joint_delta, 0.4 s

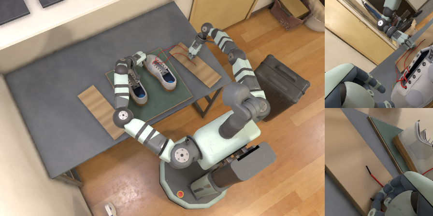R joints 90 23 25 31 -30 -80 -97, 578 -255 768, 0 -1 -100, -29 96 -1, 0, tips 14 35 91, 16 46 92, 5 36 62, -8 34 55. L joints 97 31 85 66 41 -33 -107, 621 73 919, 7 -28 -96, -34 90 -29, 9, tips 13 -24 105, 13 -55 106, 5 -37 62, -8 -34 55. Torso joints 640. Base. Camera -35 455 2260, 26 -23 -94, -52 -85 6

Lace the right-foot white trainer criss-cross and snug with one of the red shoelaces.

R532517503538497515536500t501507496i501493496m500500495r500500496 L489525527525493507534499t500500500i500500500m500500500r500500500 B500500500
